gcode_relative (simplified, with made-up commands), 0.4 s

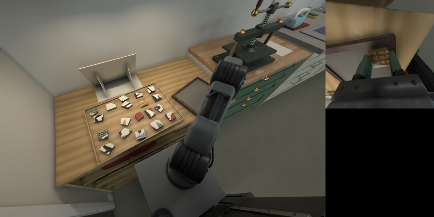R 376 -478 48, 0 0 -100, -96 -27 0, 44. Base. Head -27 54. Camera 5 133 666, 52 -27 -81, -46 -89 0

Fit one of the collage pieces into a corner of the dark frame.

G91 G1 X-1.2 Y-2.4 Z-10.2 A0.0 B0.0 C0.0 S41.8
